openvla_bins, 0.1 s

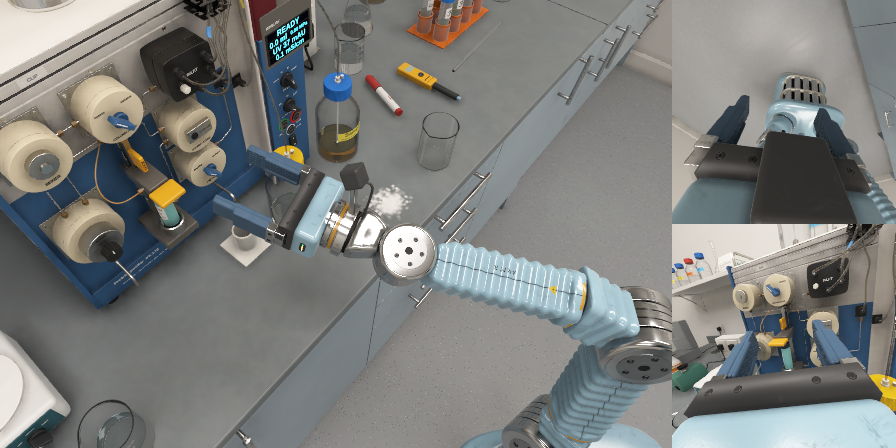R -120 -54 623, -91 -42 5, 38 -77 52, 77. L 41 589 423, 0 56 83, -7 -83 56, 94. Camera 1635, 0 -56 -83

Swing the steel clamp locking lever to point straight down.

128 128 128 128 128 128 255 128 128 128 128 128 128 255
